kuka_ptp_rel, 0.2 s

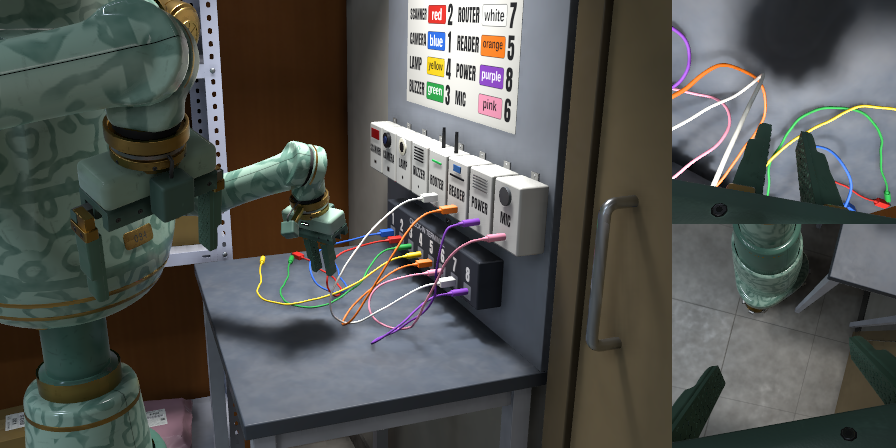R joints 75 59 -69 114 -114 116 -142, 358 -233 1165, -24 26 -93, 39 91 16, 110. L joints -15 10 8 126 47 -136 121, 262 362 934, 5 27 -96, -97 25 2, 23. Torso joints 482. Base. Camera 766 -740 1394, -38 88 -30, 92 39 -2

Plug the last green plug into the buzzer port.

R: PTP_REL {A1 -0.08, A2 -0.01, A3 -0.03, A4 -0.04, A5 -0.03, A6 -0.08, A7 -0.01}
L: PTP_REL {A1 -6.72, A2 3.69, A3 6.81, A4 -0.15, A5 0.22, A6 7.93, A7 -1.07}
